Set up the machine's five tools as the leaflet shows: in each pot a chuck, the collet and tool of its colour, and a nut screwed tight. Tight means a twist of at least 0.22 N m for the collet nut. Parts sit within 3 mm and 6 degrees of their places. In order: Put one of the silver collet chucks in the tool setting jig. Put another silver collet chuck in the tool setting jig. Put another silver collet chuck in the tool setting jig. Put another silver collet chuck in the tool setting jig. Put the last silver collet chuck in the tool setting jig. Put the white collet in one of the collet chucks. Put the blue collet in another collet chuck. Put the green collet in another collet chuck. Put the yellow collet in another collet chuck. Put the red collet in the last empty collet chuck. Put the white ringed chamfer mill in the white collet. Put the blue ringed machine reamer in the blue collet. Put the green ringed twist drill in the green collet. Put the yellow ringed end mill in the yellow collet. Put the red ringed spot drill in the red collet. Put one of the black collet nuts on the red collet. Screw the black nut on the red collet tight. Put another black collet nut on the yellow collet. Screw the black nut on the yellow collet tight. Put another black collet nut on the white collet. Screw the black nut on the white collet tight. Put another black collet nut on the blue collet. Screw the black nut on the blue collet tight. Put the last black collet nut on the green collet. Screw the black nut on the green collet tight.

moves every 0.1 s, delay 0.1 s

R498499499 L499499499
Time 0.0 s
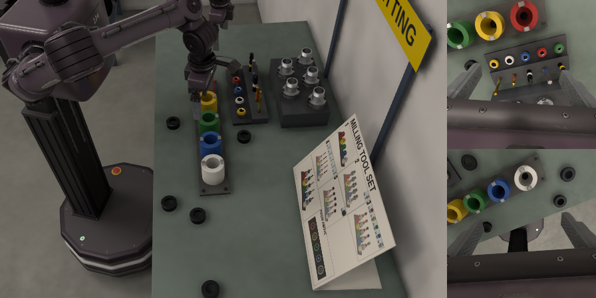C551 R485712462500600500476500403110e425633417 L495725553500600500524500597110e447641608

R498498499 L499497499
R499494499e502495501 L498493499e502494498
R499488500e502489501 L498488499e502487498
R498482500e502483501 L498483499e502482498
R498478499e501480502 L498478500e502479498
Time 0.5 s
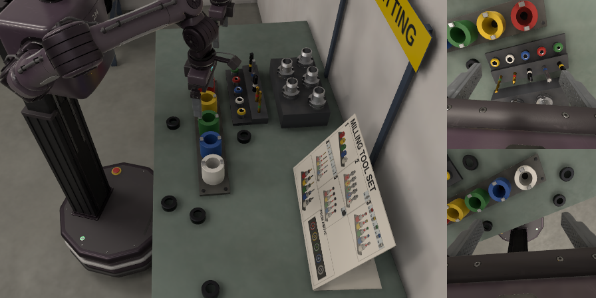C551 R485708462500600500476500403110e425631417 L495721552500600500524500597110e447638608

R498474499e501478502 L499473500e501477498
R498475499e501478502 L499474499e502477497
R499476499e501479502 L499476499e502478497
R499480499e502481502 L498479499e502480498
R499480500e502481501 L498480499e502480498
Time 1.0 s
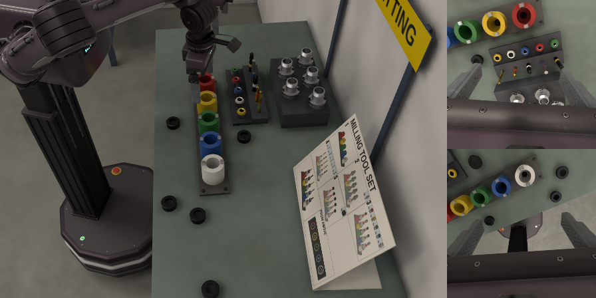C551 R485694462500600500476500403110e424616418 L495707552500600500524500597110e447624608

R498479499e502480501 L498479500e502479498
R498478499e502480501 L499478500e502478497
R498479499e502480501 L499478499e502479497
R499479499e502480502 L498479499e502479497
R499480499e502480502 L498479499e502479498
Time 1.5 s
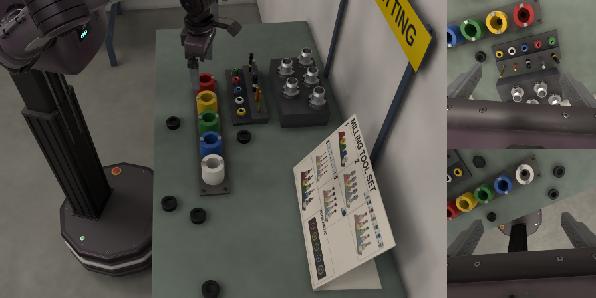C551 R485682462500600500476500403110e424605418 L495695553500600500524500597110e447613608

R498479500e502480501 L498478499e502479497
R498479499e502480501 L499478499e502479497
R498479499e502481501 L499480500e502479497
R498480499e502481501 L498480499e503480498
R498481499e502481501 L498480499e503480498
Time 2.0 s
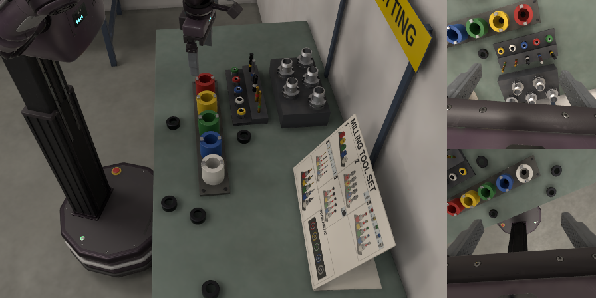C551 R485671462500600500476500403110e424593418 L495684553500600500524500597110e447602608

R498483499e503482501 L498482499e503480498
R498488499e503485501 L498487499e503483497
R499493499e503492501 Le503491497
L499498499
hold
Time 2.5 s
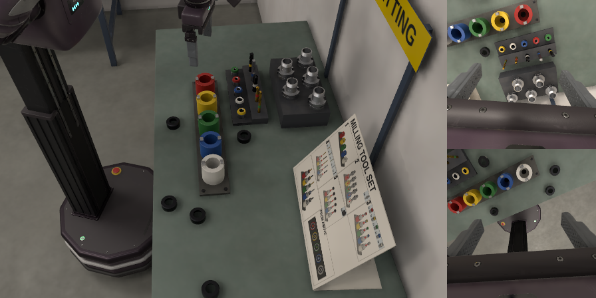C551 R485666462500600500476500403110e425587417 L495679552500600500524500597110e447595608

hold
hold
hold
hold
R499501497501498500500
R500504493501495499500
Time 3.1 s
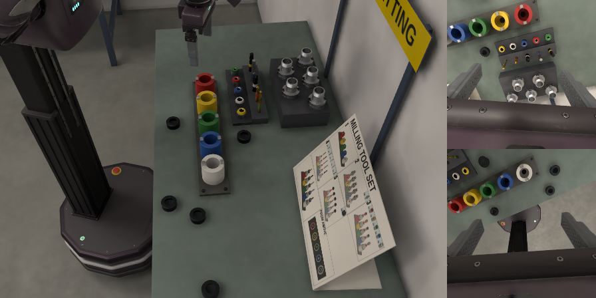C551 R485666462500600500476500403110e425587417 L495679553500600500524500597110e447595608

R501507489502492499500e502510490
R501510485503489499500e503514486 L498499499
R502513481503487499500e501516483
R502516478503484498500e500519481
R501519474502482498500e498522479
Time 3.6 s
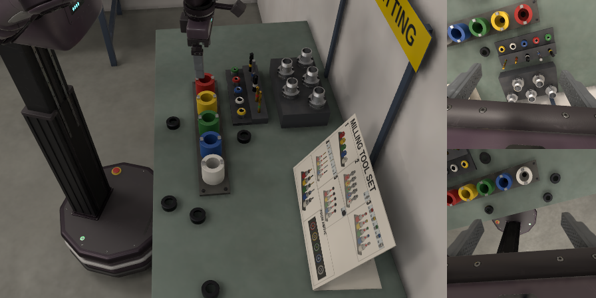C551 R486670456501600504493504400110e424592410 L495679553500600500524500597110e447595608

R499522470502481497500e496524477
R498525467502479497500e493526475
R496528465501478497500e491527476
R493531462500478497500e488528476
R489532460500478497500e485529476
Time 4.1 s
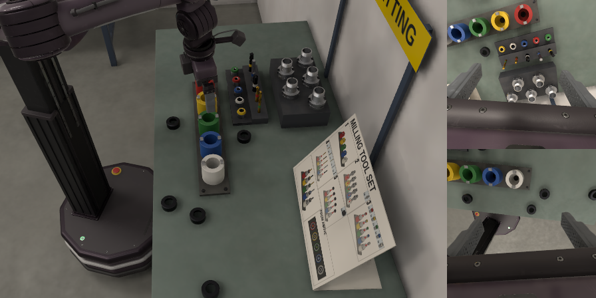C551 R487684440503600509531507405110e420606397 L495679552500600500524500597110e447595608

R485532459499478497500e482528478
R482533460498478498500e481526481
R480532460497479499500e482526484
R478530462496481499500e479522485
R476528464496482500500e480519488
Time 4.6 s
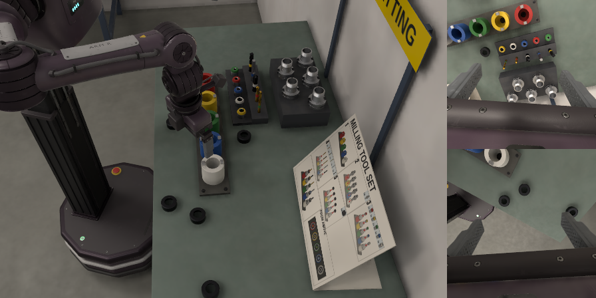C551 R478704415503600507570503429110e406623383 L495679552500600500524500597110e447595608

R475525468496483501500e481517490
R476522472497485501500e482514492
R478518476497487501500e484509494
R481514480497490501500e488507496
R485510486498493501500e493507498
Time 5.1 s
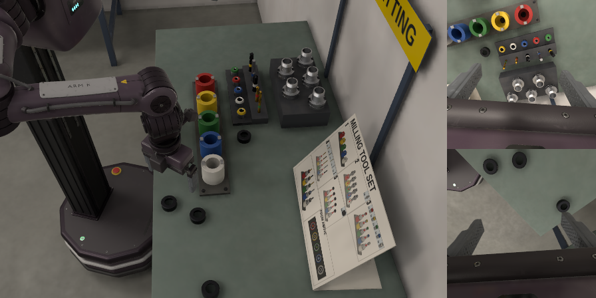C551 R465717399501600502587500451110e395630378 L495679552500600500524500597110e447595608

R489506491498495501500
R494502496
R498500500
R500499501500500500500
hold
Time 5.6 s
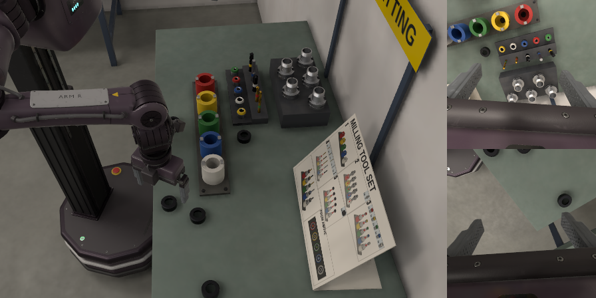C551 R462719395499600500590500457110e393631378 L495679552500600500524500597110e447595608

R499499501
hold
hold
R498498501
R497498502
hold
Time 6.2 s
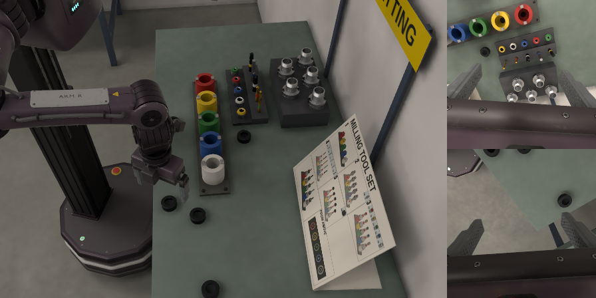C551 R461719395499600500590501457110e393631378 L495679552500600500524500597110e447595608

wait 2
L498500501
L493504503500503500500e502506503
L485511506500508501500e501516511
R499499501 L478517510500511501500e499524517
L476517512500512500500e496527519
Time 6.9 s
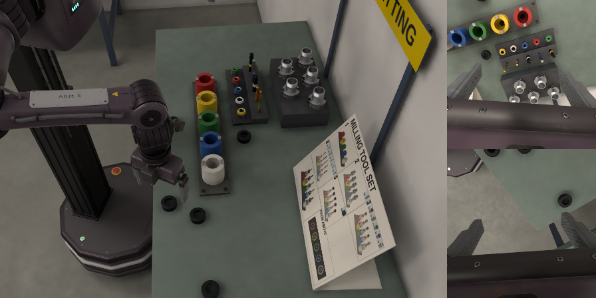C551 R461719395499600500590501457110e393631378 L491682554499600500532500595110e446602613

L480514511500511499500e495523516
L487509508500507499500e497514509
L494503503500503500500e501505502
hold
hold
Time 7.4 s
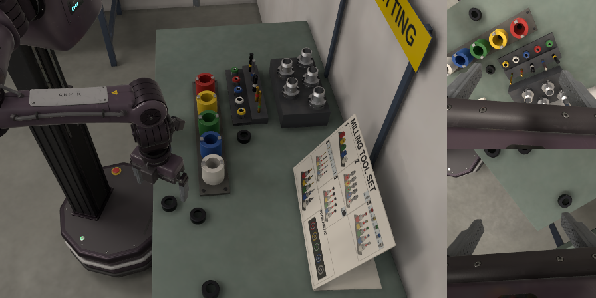C551 R461719396499600500590501457110e393631378 L484688558500600500545500590110e444609618

hold
hold
hold
L497499502
L497499502
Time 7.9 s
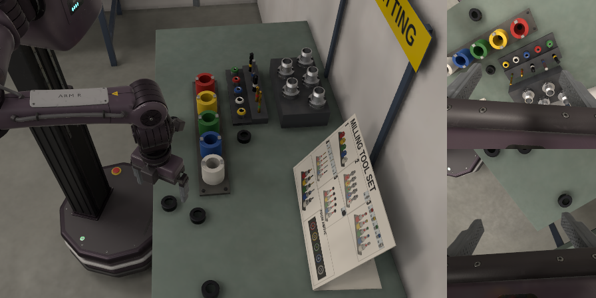C551 R461719395499600500590501457110e393631378 L484687558500600500545500590110e444609619

L498499501
hold
hold
L506511501500506500460
L513525502500512500460
L519537504500517500460e515502489
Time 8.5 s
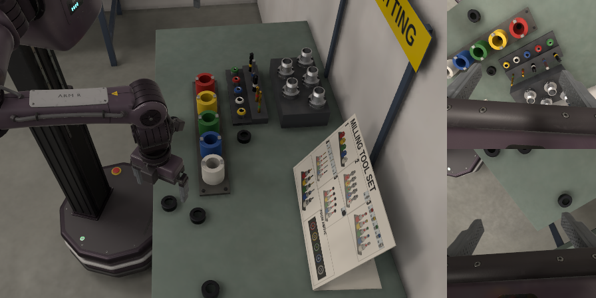C551 R461719395499600500590501457110e393631378 L486691558499600500550500587110e445609618

L524544504500521500500e519504486
L526546504500522499500e522515487
L525547504500522499463e523525488
L524547504499522499500e521530489
L524546504499523499500e520531487
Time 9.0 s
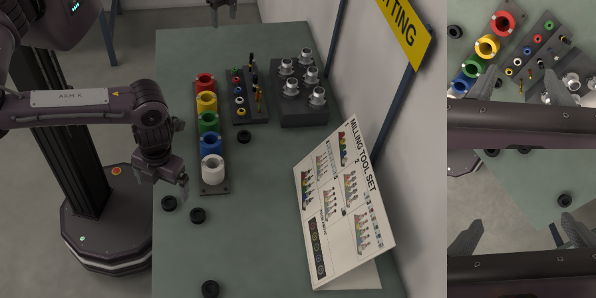C551 R462719395499600500590501457110e393631378 L501718560499600500582501557057e457619611

L525546504500523499500e520530484
L525547503500522499500e520526480
L525547503499522499500
L525544503499522499500
L520535502500517499500
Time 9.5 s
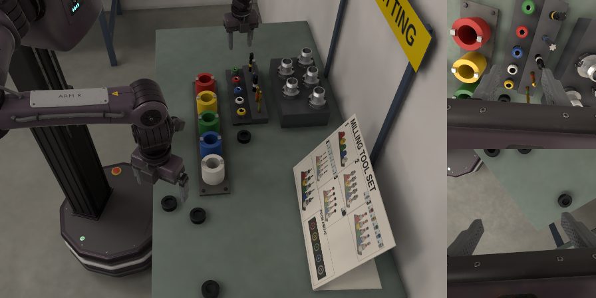C551 R462719395499600500590501457110e393631378 L515744561499600500598501518057e467633600

L513524502500512499500e509519484
L506511501499507499500
L501503501
L499500501500500499500
hold
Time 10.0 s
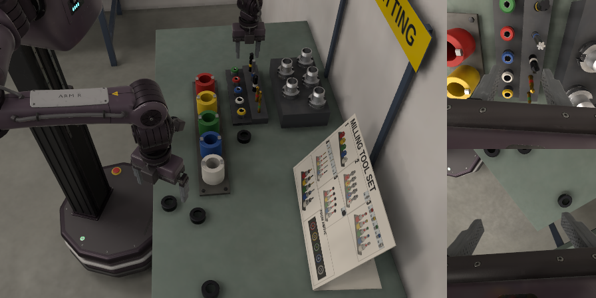C551 R461719395499600500590501457110e393631378 L519751562500600500600500506057e469638597

hold
B505502500
B514505500
B523508500
B531510500
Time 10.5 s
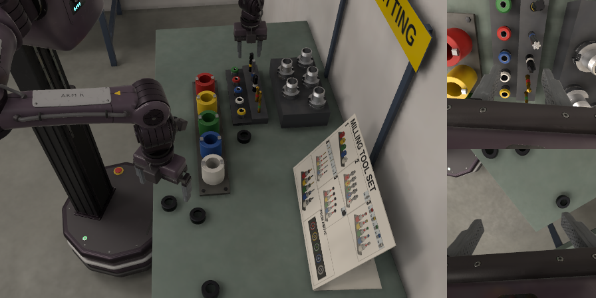C551 R464719395500600500590500457110e396631378 L522751562501600500600499506057e472638597

B537513500
B540514499
B540514499
B538513500
B533512500
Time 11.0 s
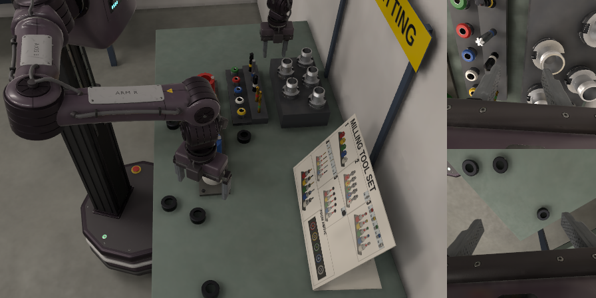C551 R488719398499600500590501457110e417631380 L546752564500600500600500506057e493638598

B527509500
B519506500
B510503500
hold
hold
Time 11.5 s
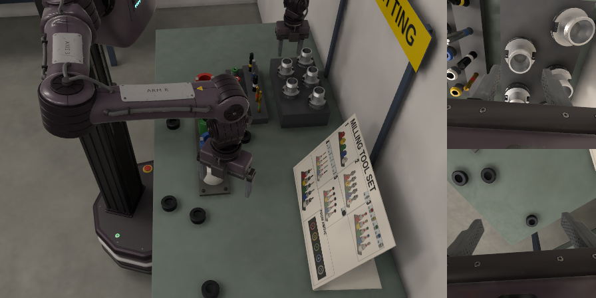C551 R500719399499600500590501457110e430631381 L558752565500600500600500506057e507637600

hold
hold
hold
hold
hold
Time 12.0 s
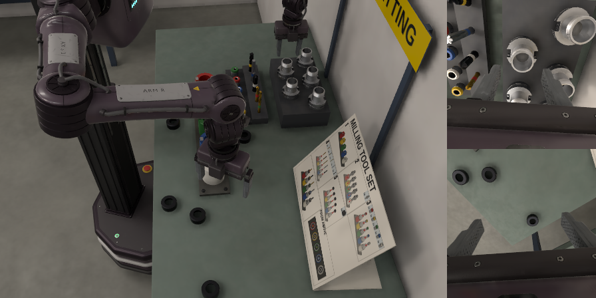C551 R499719398499600500590501457110e430631381 L557751565500600500600500506057e507638599

hold
hold
L498500501
L499509501
L499520502
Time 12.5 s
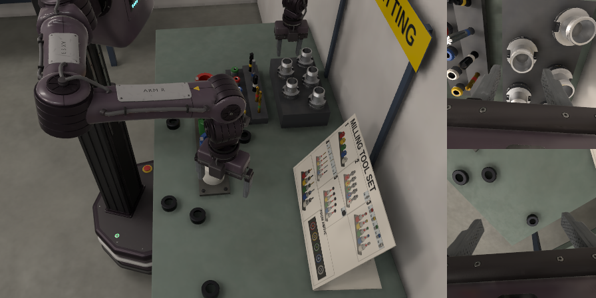C551 R498719398499600500590500457110e430631381 L557752565500600500600500506057e507638600

L499528502
L499531501
L498526501
L498518500
L498509500
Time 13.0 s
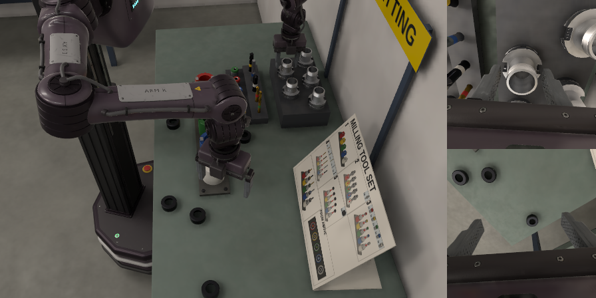C551 R499719398499600500590501457110e430631381 L557767565500600500600500506057e508647594

hold
hold
L500499501500500500471
hold
hold
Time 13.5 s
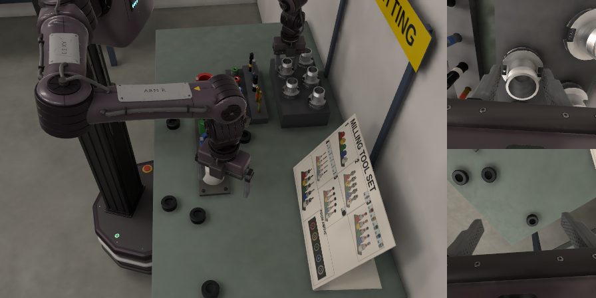C551 R499719398499600500590501457110e430631381 L557768565500600500600500506057e508648594

hold
hold
hold
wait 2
L498484501
L498469501
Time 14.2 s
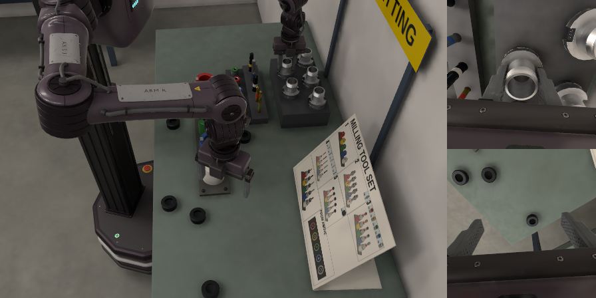C551 R499719398499600500590501457110e430631381 L557768565500600500600500506040e508647595

L499453500e497472512
L499444498
L497453496
L494471494
L491484492
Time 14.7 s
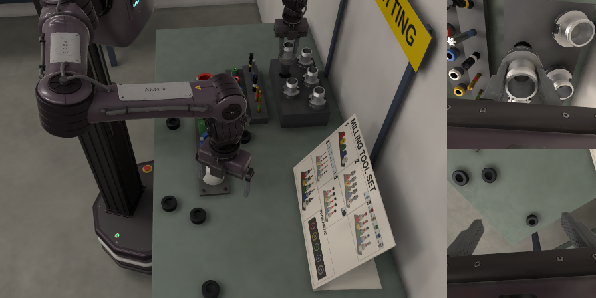C551 R499719399499600500590501457110e430631381 L556748565500600500600500506040e506636602

L487489488
L476488480
L466485473
L460483469e499494501
L457483467e502493498
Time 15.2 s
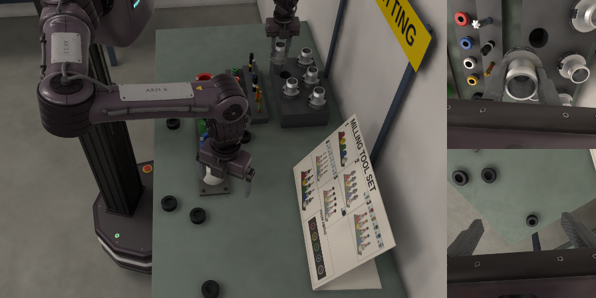C551 R499719399499600500590501457110e430631381 L544742555500600500600500506040e504633605

L457483466e504494494
L458484466e506496491
L458488466500499500500e509502485
L457492466e512505480
L456499467e514505475
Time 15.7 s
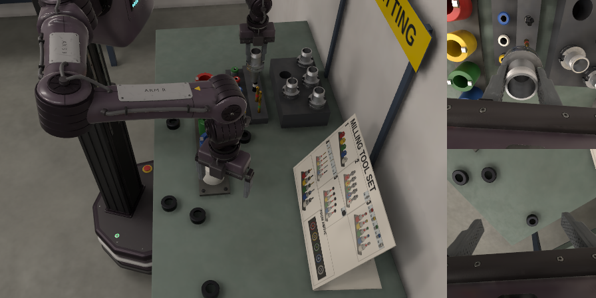C551 R499719398499600500590501457110e430631381 L523737538501600501600499507040e506632601

L457504467e515506471
L456506467e514511465
L457505466e513513461
L458506467e511514459
L459506469e508515458
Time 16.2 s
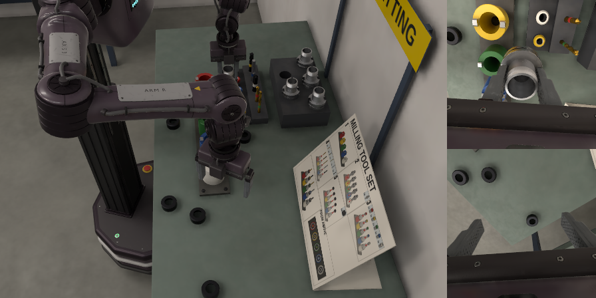C551 R499719398499600500590501457110e430631381 L497741518500600501600499507040e514640578

L466503475e504513464
L476501483e501510475
L488499493e500504488
L496497500e500500497
Le500498500
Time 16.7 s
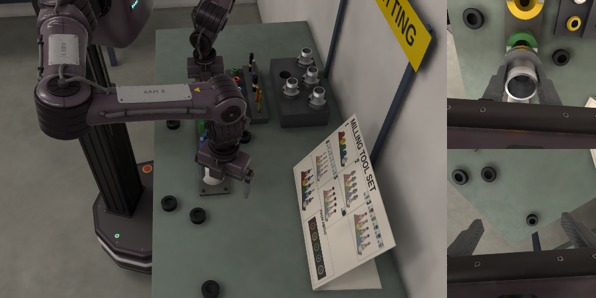C551 R498719398499600500590501457110e430631381 L484744507500600501600500507040e515645566

hold
hold
hold
L499496500
L500496500
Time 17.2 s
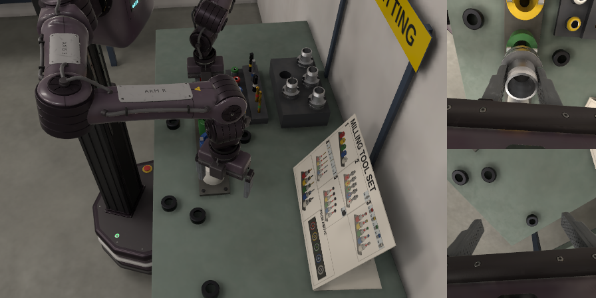C551 R499719398499600500590501457110e430631381 L484744507500600501600500507040e515645566

L500496501
hold
hold
hold
L499502501
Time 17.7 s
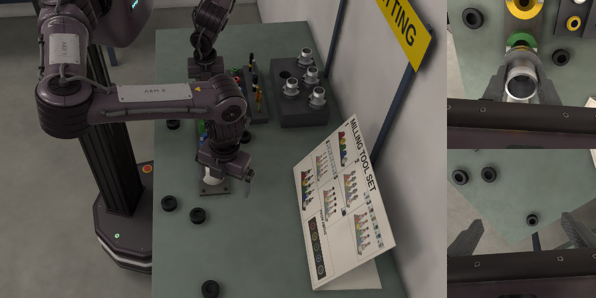C551 R499719398499600500590501457110e430631381 L484744507500600500600500507040e515645566

L499509501499499500500
L499516502e498509500
L499520502500500500500e498510496
L499523501e497513494
L499523501e496514495
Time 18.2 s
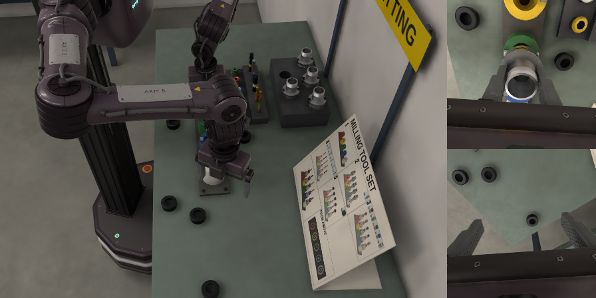C551 R499719398499600500590501457110e430631381 L485754507500600500600500507040e514650566

L499517501e497510497
L499510501e498506498
L499505501e499503498
L499503502e499502498
L499503501e499502498
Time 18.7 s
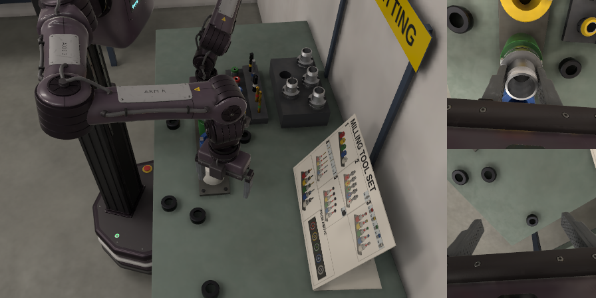C551 R499719398499600500590501457110e430631381 L485764507500600500600500507040e513656564

L499502501e499502499
L499499501e499501498
Le500499499
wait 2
L499500501500500500517
hold
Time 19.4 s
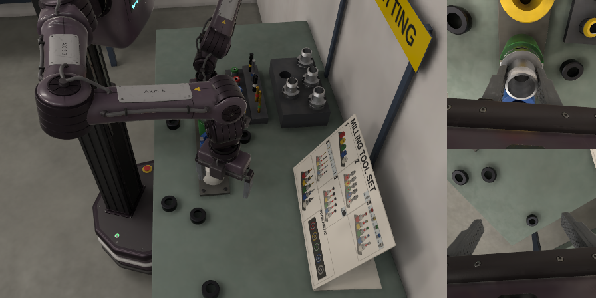C551 R499719398499600500590501457110e430631381 L485766507500600500600500507040e513657564

hold
hold
hold
hold
hold
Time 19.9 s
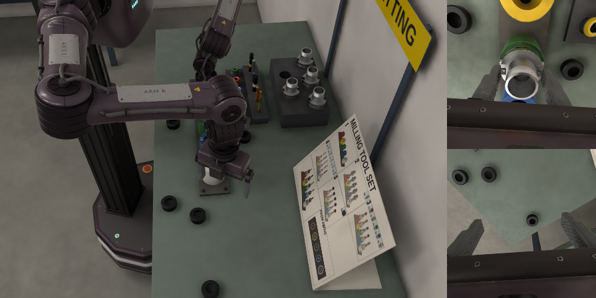C551 R499719398499600500590501457110e430631381 L484766507500600500600500507057e513657564

hold
hold
hold
L500499502
L500499503
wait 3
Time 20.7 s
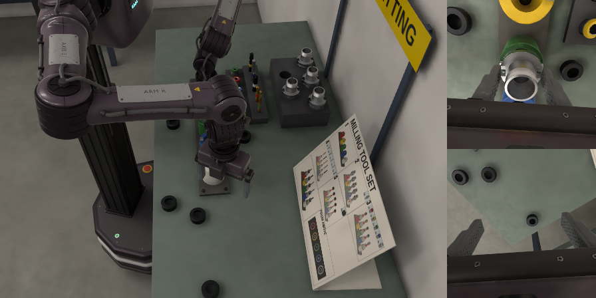C551 R499719398499600500590501457110e430631381 L485766507500600500600500507057e513657564

L499486501
L501473501e505483504
L510468505499498500500e505477511
L520470510500497500500
L533482516500495500500
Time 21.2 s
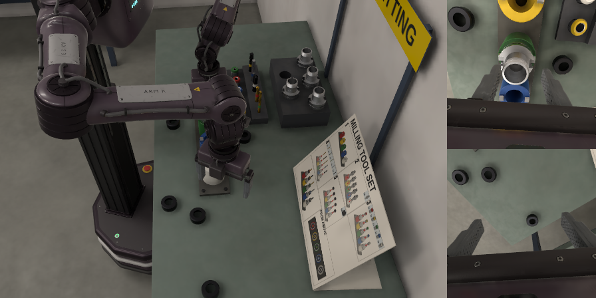C551 R498719398499600500590501457110e430631381 L489753509500600500600500510057e515648569

L543494520500493500500
L547499522500493500500
L547499522500493500500
L547499521500493500500e497492517
L547499521500492500500e498491512
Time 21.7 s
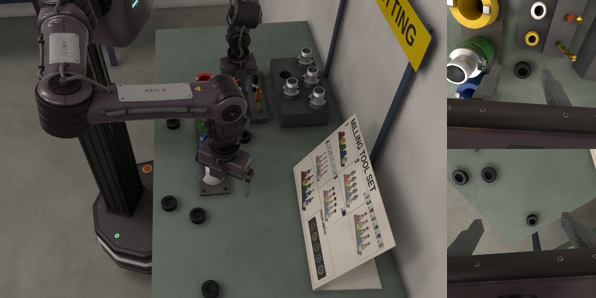C551 R499719398499600500590501457110e430631381 L515752520500600500597500523057e513643583

L547499521500492500500e498494509
L547499521500493499500e499496505
L547499521500493499500e500498501
L547499522500493500500e501499497
L547498522500493500500
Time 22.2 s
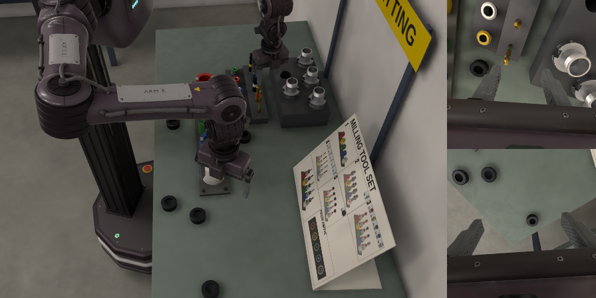C551 R499719398499600500590501457110e430631381 L542752531500600500593500536057e512640586

L544499520500493499500
L535499516500494499500
L524499511500496499500
L512499506
L502499502500499500500
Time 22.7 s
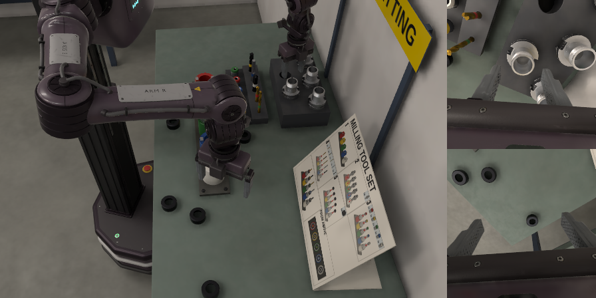C551 R499719398499600500590501457110e430631381 L559751539500600500589500545057e513641583

hold
hold
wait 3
L499500500
hold
hold
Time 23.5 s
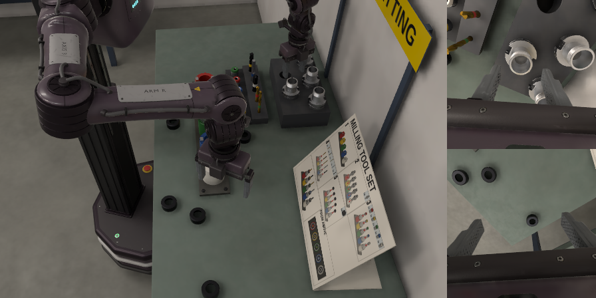C551 R499719398499600500590501457110e430631381 L559751538500600500589500545057e513642582

hold
L499509501
L499520501
L499528501
L499531501
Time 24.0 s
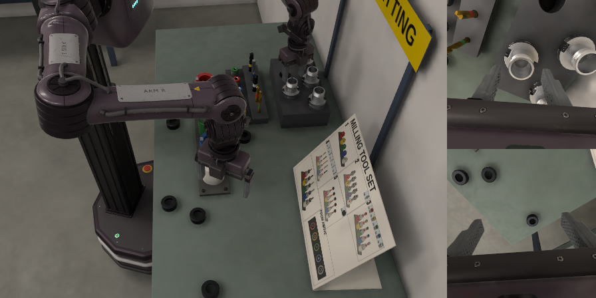C551 R499719398499600500590501457110e430631381 L559759538500600500589500545057e513647579

L498526501
L499518501
L499509501
hold
hold
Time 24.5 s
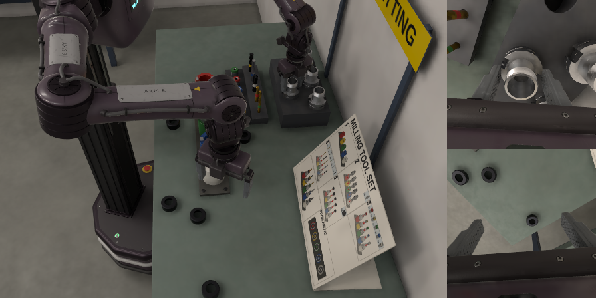C551 R499719398499600500590501457110e430631381 L559768538500600500589500545057e513652576

L499499502500500499472
Le501498496
L499499501
hold
hold
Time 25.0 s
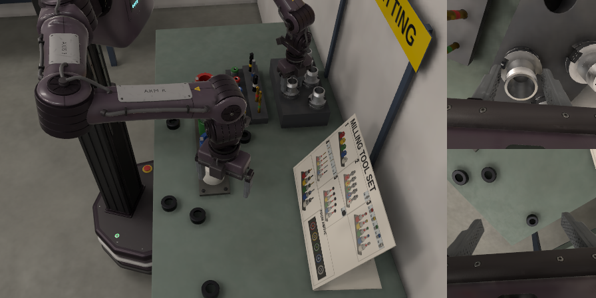C551 R499719398499600500590501457110e430631381 L559768538501600500589499545047e513651576

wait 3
L499499501500500500500
hold
hold
L499485501
L499469501
L500453501
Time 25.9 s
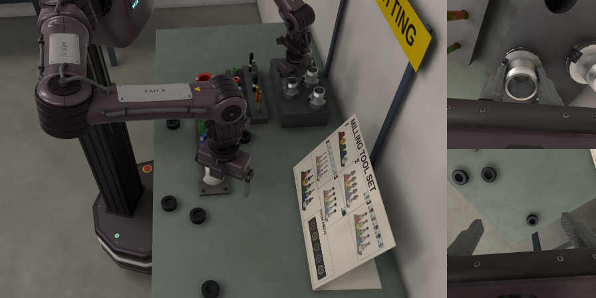C551 R499719398499600500590501457110e430631381 L559767538500600500589500545040e513651577

L498444500
L495453501
L492470501e499483508
L487485503
L483488503
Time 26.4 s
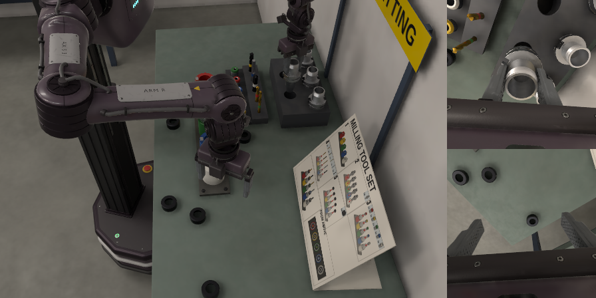C551 R498719398499600500590501457110e430631381 L556746539500600500589500545040e512638587

L471487507
L458484510
L449482513e486491531
L447481513e484492530
L446483513e483496528
